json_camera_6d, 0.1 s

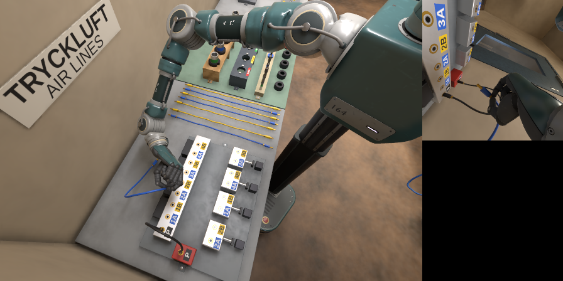R -145 157 623, -24 94 -24, 96 19 -20, 0, tips 17 42 107, 19 56 108, 7 45 62, -10 44 55, -22 42 51. Base. Camera 821, 2 -48 -88
{"arm": {"position": [-0.145, 0.157, 0.623], "rotation": [0.145, 0.283, 0.948, 0.960, 0.190, -0.203], "gripper": 0.000, "thumb": [0.017, 0.042, 0.107], "index": [0.019, 0.056, 0.108], "middle": [0.007, 0.045, 0.062], "ring": [-0.010, 0.044, 0.055], "little": [-0.022, 0.042, 0.051]}, "base": [0.000, 0.000, 0.000]}

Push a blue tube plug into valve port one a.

{"arm": {"position": [-0.153, 0.199, 0.631], "rotation": [-0.004, 0.365, 0.931, 0.950, 0.291, -0.109], "gripper": 0.000, "thumb": [0.023, 0.071, 0.080], "index": [0.026, 0.029, 0.084], "middle": [0.007, 0.045, 0.062], "ring": [-0.010, 0.043, 0.056], "little": [-0.022, 0.042, 0.052]}, "base": [0.000, 0.000, 0.000]}
